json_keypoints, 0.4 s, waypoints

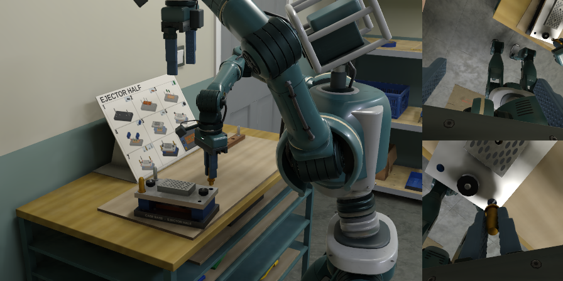R 360 -31 134, 0 -1 -100, 70 -72 0, 14. L 347 231 496, 0 0 -100, 0 -100 0, 110. Base. Camera -13 1266 713, 26 -91 -34, -96 -27 0
{"right": {"points": [360.0, -30.6, 254.1, 347.6, -19.0, 134.0, 371.5, -43.7, 134.1]}, "left": {"points": [347.4, 230.7, 615.8, 347.6, 165.7, 495.8, 347.4, 295.7, 495.8]}, "base": [0.0, 0.0, 0.000]}

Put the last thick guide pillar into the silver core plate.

{"right": {"points": [360.7, -30.5, 251.1, 352.8, -23.0, 131.1, 367.4, -38.4, 131.1]}, "left": {"points": [347.2, 230.4, 615.5, 347.4, 165.4, 495.5, 347.1, 295.4, 495.5]}, "base": [0.1, 0.4, 0.000]}
